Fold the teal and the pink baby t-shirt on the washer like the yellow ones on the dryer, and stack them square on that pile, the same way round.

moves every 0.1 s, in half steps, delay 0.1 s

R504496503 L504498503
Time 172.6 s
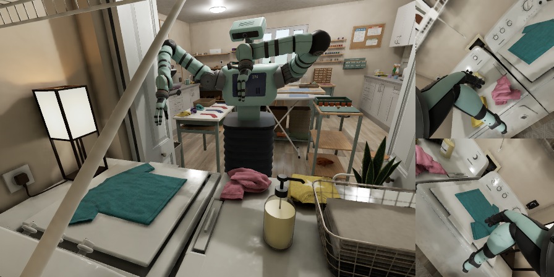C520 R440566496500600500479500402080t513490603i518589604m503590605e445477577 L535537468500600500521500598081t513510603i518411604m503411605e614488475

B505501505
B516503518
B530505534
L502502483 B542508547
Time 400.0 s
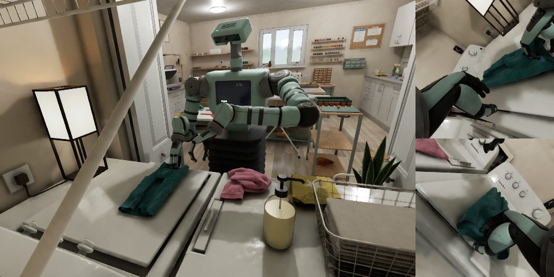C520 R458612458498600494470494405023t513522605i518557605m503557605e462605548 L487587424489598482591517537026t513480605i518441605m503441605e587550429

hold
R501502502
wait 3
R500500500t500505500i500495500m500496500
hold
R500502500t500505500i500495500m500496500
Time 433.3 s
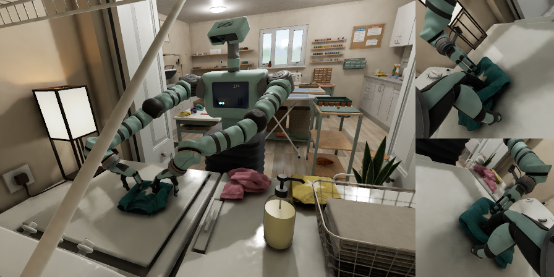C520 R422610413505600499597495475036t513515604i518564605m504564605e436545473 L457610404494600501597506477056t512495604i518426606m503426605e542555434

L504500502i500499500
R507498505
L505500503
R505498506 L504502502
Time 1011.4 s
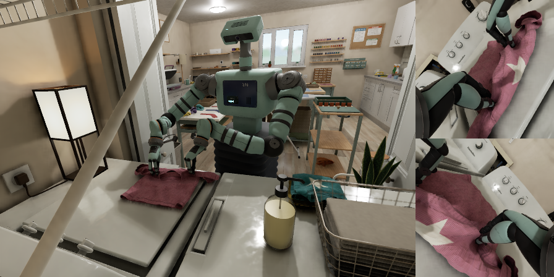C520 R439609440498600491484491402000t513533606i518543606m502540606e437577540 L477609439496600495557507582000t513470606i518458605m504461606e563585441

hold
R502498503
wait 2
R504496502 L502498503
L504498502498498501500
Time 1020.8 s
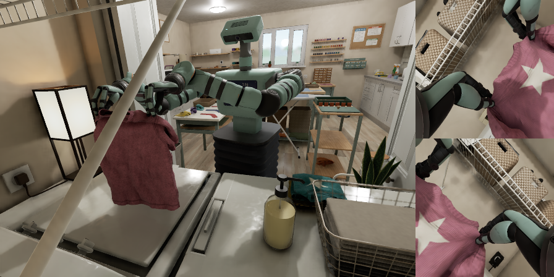C520 R421531393481572433482431430000t513533606i518543606m502540605e438549504 L460531382484579441545559567000t513469606i519458605m503462605e549536420

hold
hold
hold
hold
hold
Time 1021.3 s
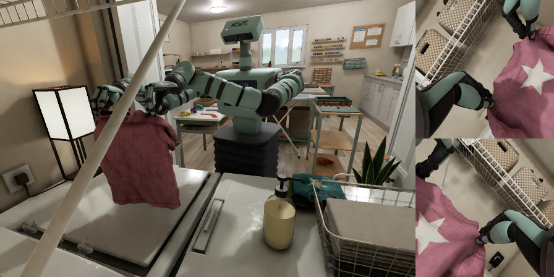C520 R421531393481572433482431430000t513533606i518543606m502540605e438549504 L460531382484579441545559567000t513469606i519458605m503462605e549536420

hold
hold
hold
R502498499499498503500 L503498498499504498500
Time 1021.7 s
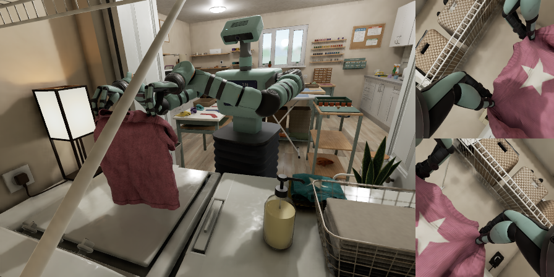C520 R421531393481572433482431430000t513533606i518543606m502540605e438549504 L460531382484579441545559567000t513469606i519458605m503462605e549536420

R501498494499496506500 L503498493497508495500
R500500490499496506500 L502500492493510493500
R499500488499494506500 L502500489493510493500
R498500487498492508500 L500500486493512490500
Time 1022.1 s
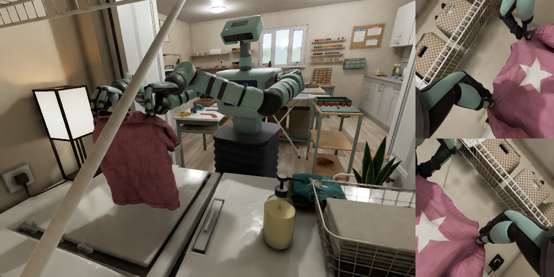C520 R420531392481571432485430430000t513533606i518543606m502540605e438548503 L460531381484578439550560563000t513469606i519458605m503462605e550535419

R497500485498492511500 L499500484492514488500
R497502485498490511500t503531487 L499500484492516488500
R497502485498490511500 L500502483491518487500
R497500485498490511500 L500502483489518488500
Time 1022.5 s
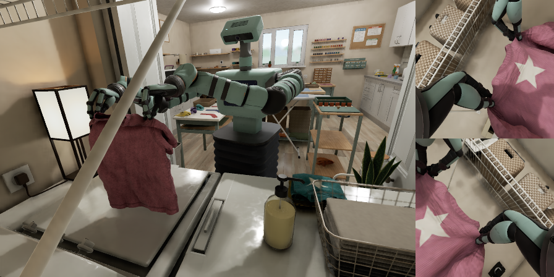C520 R419532388480569430495428430000t513533606i518543606m502540605e438545502 L459532377484575436561558554000t513469606i519458605m503462605e553533417

R497500485498490511500 L500502483489516488500
R497500485498492511500 L500502483492516488500
R496502488498492508500 L500502483492516488500
R498500490498492508500 L500500486493514490500
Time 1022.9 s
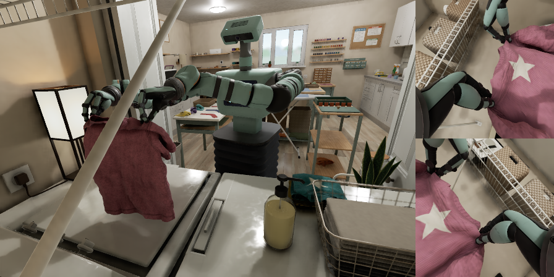C520 R418533384480566428506427431000t513534606i518543606m502540605e439541500 L458533373482572433572556541000t513469606i519458605m503462605e556531415

R498500490498494508500 L501498487494512492500
R500498493500496507500 L502498489494510492500e508486497
R502498496499496506500 L503500493494508495500
R502498499 L503498498
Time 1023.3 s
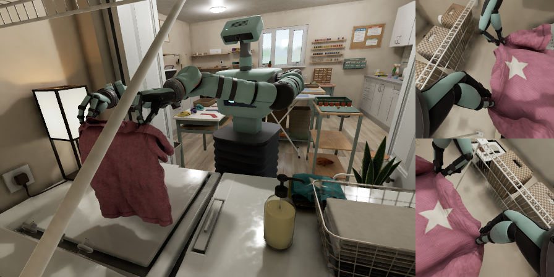C520 R416533381479565427513427432000t513534606i518543606m502540605e441538497 L457533370481570431579552531000t513469606i519458605m503462605e557528414

L503496501499502498500
hold
hold
hold
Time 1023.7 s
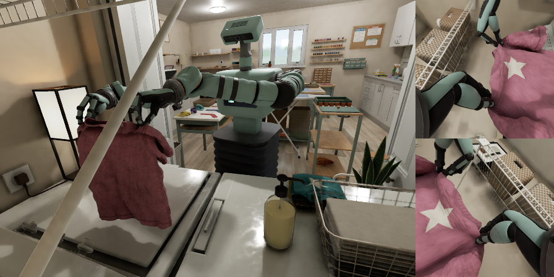C520 R416534380479564426515427433000t513534606i518543606m502540605e442538496 L457534369481569431581551529000t513469606i519458605m503462605e558528414

hold
hold
hold
hold
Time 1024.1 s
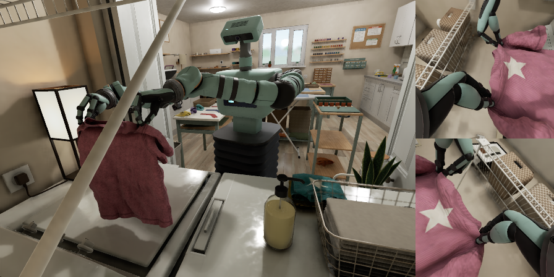C520 R416534380479564426515427433000t513534606i518543606m502540605e442538496 L457534369481569431581551529000t513469606i519458605m503462605e558528414

hold
hold
hold
hold
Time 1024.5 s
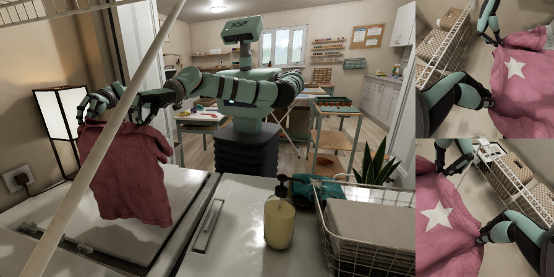C520 R416534380479564426515427433000t513534606i518543606m502540605e442538496 L457534369481569431581551529000t513469606i519458605m503462605e558528414

hold
hold
hold
hold
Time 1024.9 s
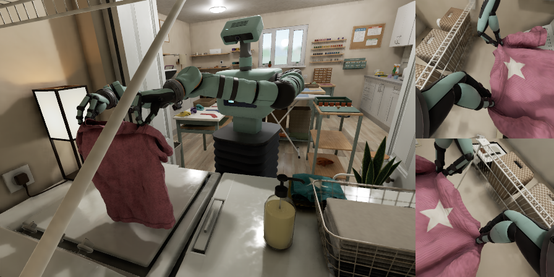C520 R416534380480564426515427433000t513534606i518543606m502540605e442538496 L457534369481569431581551529000t513469606i519458605m503462605e558528414

hold
hold
hold
hold
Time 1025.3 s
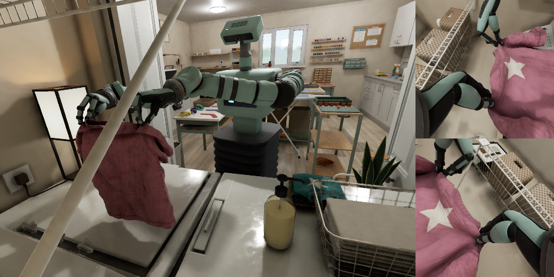C520 R416534380480564426515427433000t513534606i518543606m502540605e442538496 L457534369481569431581551529000t513469606i519458605m503462605e558528414

hold
hold
hold
hold
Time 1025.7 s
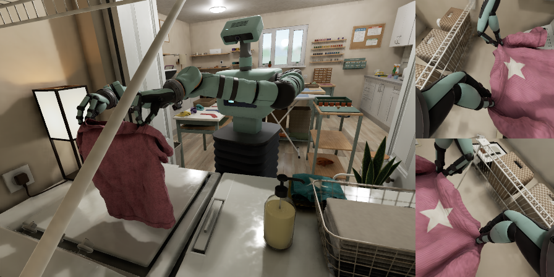C520 R416534380480564426515427433000t513534606i518543606m502540605e442538496 L457534369481569431581551529000t513469606i519458605m503462605e558528414

hold
hold
hold
hold
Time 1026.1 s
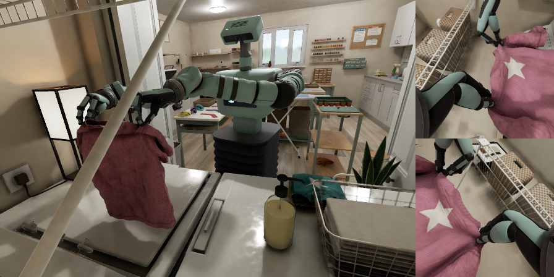C520 R416534380480564426515427433000t513534606i518543606m502540605e442538496 L457534369481569431581551529000t513469606i519458605m503462605e558528414

R505504507m502492496 L504504502
R506512508501500502500 L505514504502500499500
R504516509503498501500 L503518505
R504516509 L503518505502500499500
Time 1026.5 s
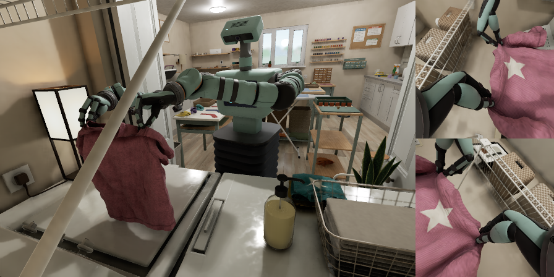C520 R416536380479564426515428432000t513534606i518544606m503540605e441539496 L457536369481570431581551529000t513469606i519458605m503462605e558529414

R506516508503500501500 L505520507
R507518510 L506520508502500499500
R506520513502500499500 L506520508
R506520515502500499500 L507520510
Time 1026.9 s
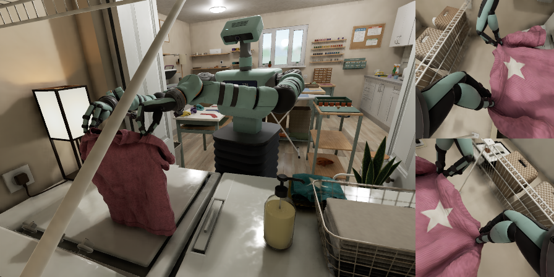C520 R417541382480566427515429431000t514534606i518544606m503540606e441542498 L458541370482571432581550530000t513469606i519458605m503462605e558532414

R507520517503500501500 L507522514502500499500
R506520520503500501500 L507522517503500501500
R508520522e488512521 L506524520
R510520525502500499500e488514521 L509524523
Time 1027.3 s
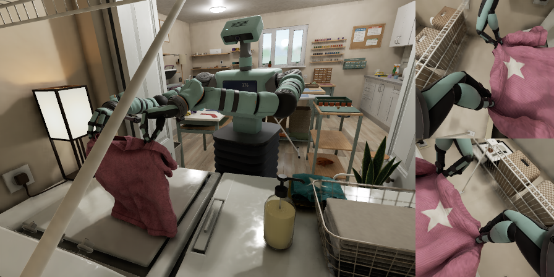C520 R417546385480567429515430430000t514535606i518544606m503540606e439546501 L459547373481572433581550530000t513469606i519458605m503462605e560535413

R509522528503500498500 L511524526503498501500
R510522529504500499500 L512524528
R512524531 L512526531
R510524532502500499500 L511524534502500499500
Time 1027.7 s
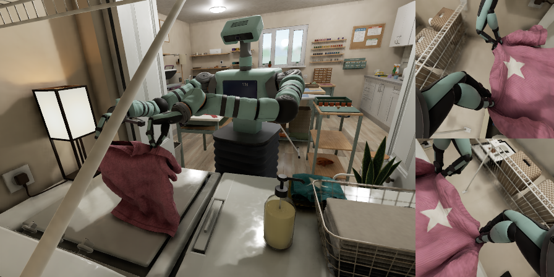C520 R419552390480569430514432429000t514535606i518544606m503540606e436550507 L460553379482572433581550532000t513469606i519458605m503462605e561540413

R511524534503500498500 L512526535503498501500e506518501
R512524535504498499500 L513526537503498501500
R512524535 L513528537
R511526536504500499500 L513528537503500501500
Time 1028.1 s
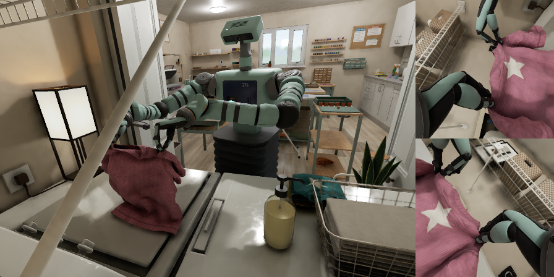C520 R421558397481570431514433427000t514535606i518544606m503540606e434556514 L462559386482573435580549533000t513469606i519458605m503462605e563545414

R511528536 L514530534
R511528534503500498500 L514530534503498501500
R511528534 L511532534
R511530534503500501500 L511534534
